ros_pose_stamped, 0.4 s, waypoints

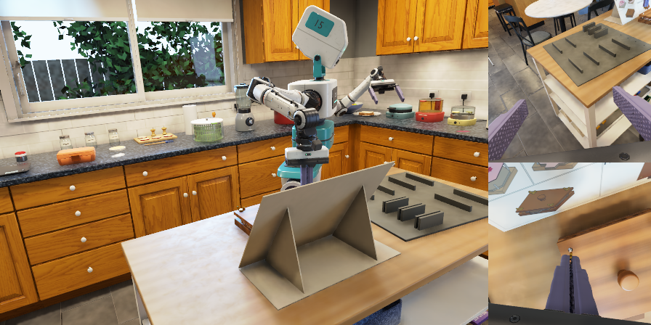R 140 -715 115, 0 0 -100, -92 -39 0, 2. L 405 280 313, 27 -82 -50, -95 -30 -3, 128. Base. Camera 335 -1721 535, -36 89 -28, 93 36 -6
right_pose: {position: {x: 0.1401, y: -0.7154, z: 0.1146}, orientation: {x: 0.833, y: -0.554, z: -0.001, w: 0.003}}
right_gripper: {position: 0.0021}
left_pose: {position: {x: 0.4046, y: 0.2803, z: 0.3134}, orientation: {x: 0.695, y: -0.518, z: 0.410, w: 0.284}}
left_gripper: {position: 0.1280}
base: {forward: 0.0000, left: 0.0000, turn_left: 0.000}

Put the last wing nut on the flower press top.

right_pose: {position: {x: 0.1417, y: -0.7197, z: 0.0828}, orientation: {x: 0.839, y: -0.545, z: 0.000, w: 0.003}}
right_gripper: {position: 0.0000}
left_pose: {position: {x: 0.4046, y: 0.2802, z: 0.3134}, orientation: {x: 0.695, y: -0.518, z: 0.410, w: 0.284}}
